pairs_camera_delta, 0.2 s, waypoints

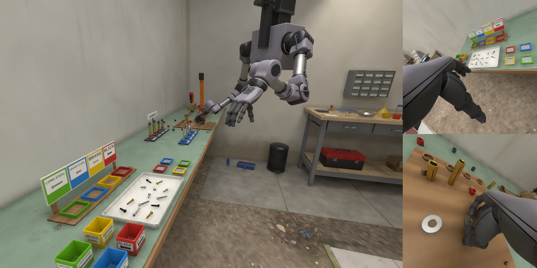R -14 -91 1794, -2 95 31, -74 -22 63, 13, tips 16 26 107, 23 66 108, 5 44 71, -11 40 63, -27 37 57. L 157 -52 760, -2 95 31, 88 -12 45, 96, tips 15 12 123, 26 -105 124, 5 -106 125, -16 -106 122, -40 -102 103. Base. Camera 464, 2 -95 -31

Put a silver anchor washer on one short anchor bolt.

R: position x=+1 y=-4 z=-1 rotation rx=+0.0 ry=+0.0 rz=-0.1 grip=-13 thumb thumb_x=+1 thumb_y=+3 thumb_z=-1 index index_x=+0 index_y=-3 index_z=-1 middle middle_x=+0 middle_y=+0 middle_z=-2 ring ring_x=+0 ring_y=+0 ring_z=-2 little little_x=+0 little_y=+0 little_z=-2 | L: position x=+0 y=+0 z=+0 | base forward=+0 left=+0 turn_left=+0.0
